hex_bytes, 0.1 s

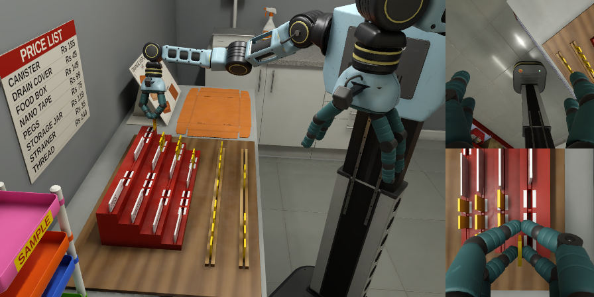R -231 574 1178, -1 92 -40, -100 1 5, 0, tips 19 -5 131, 19 8 130, -19 9 131, -19 -9 131. L 209 282 473, 0 100 0, -73 0 68, 112, tips 19 66 131, 19 -66 131, -19 -66 131, -19 66 131. Base. Camera 774, 2 51 86, 100 -4 0

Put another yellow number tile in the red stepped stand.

7FC80C802800800800FFF800800800800800800800800800800800800800800800800800800000800800800800800800800800800800800800800800800
